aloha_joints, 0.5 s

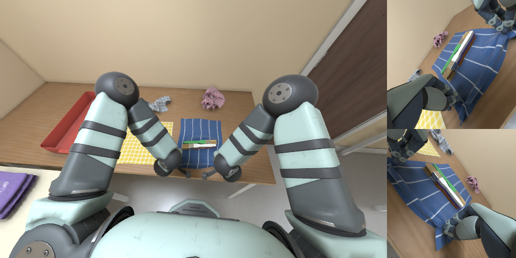R joints 116 -5 39 138 54 45 37, 358 -83 29, -2 0 -100, 99 11 -2, 0, tips 13 35 105, 18 39 104, 5 41 106, -11 39 102. L joints 111 2 42 139 62 47 35, 357 99 26, -2 1 -100, -100 9 3, 0, tips 11 -43 102, 18 -38 104, 2 -39 105, -11 -38 102. Torso joints 719. Base. Head 5 55. Camera 127 6 641, 57 5 -82, 9 -100 0
[1.946, 0.042, 0.729, 2.423, 1.080, 0.824, 0.619, 0.00, 0.011, -0.043, 0.102, 0.018, -0.038, 0.104, 0.002, -0.039, 0.105, -0.011, -0.038, 0.102, 2.028, -0.088, 0.678, 2.403, 0.951, 0.783, 0.643, 0.00, 0.013, 0.035, 0.105, 0.018, 0.039, 0.104, 0.005, 0.041, 0.106, -0.011, 0.039, 0.102, 0.719, 0.000, 0.000, 0.000, 0.088, 0.961]

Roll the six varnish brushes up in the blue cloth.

[2.074, 0.222, 0.809, 2.386, 0.956, 0.556, 0.331, 0.01, 0.013, -0.037, 0.104, 0.018, -0.042, 0.105, 0.003, -0.041, 0.105, -0.011, -0.042, 0.102, 2.176, 0.116, 0.747, 2.360, 0.815, 0.493, 0.337, 0.00, 0.017, 0.065, 0.089, 0.015, 0.023, 0.095, 0.004, 0.031, 0.100, -0.011, 0.039, 0.102, 0.719, 0.000, 0.000, 0.000, 0.087, 0.961]
